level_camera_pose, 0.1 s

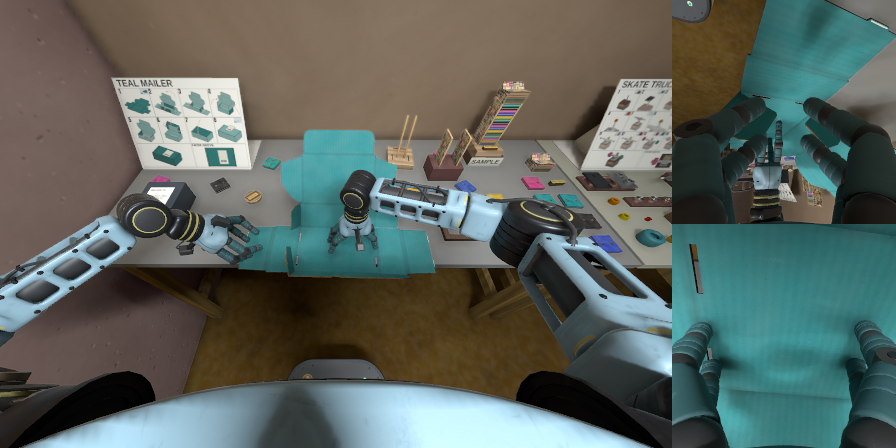R 50 573 343, 0 100 0, -99 0 -10, 112, tips 18 -66 131, 19 66 131, -19 66 131, -19 -67 131. L -214 487 290, 53 82 23, -34 -5 94, 30, tips 18 23 132, 19 -23 131, -19 -23 131, -19 23 131. Base. Head 0 54. Camera 1407, 0 81 58, 100 0 0
R513643336500600500401500490112t500500500i500500500m500500500r500500500 L447622323553582523466495594030t500500500i500500500m500500500r500500500 B500500500 E500500

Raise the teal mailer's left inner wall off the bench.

R513645335500600500401500490112t500503502i500500501m500499501r500501501 L441624318559575530454500589031t501501501m500500501
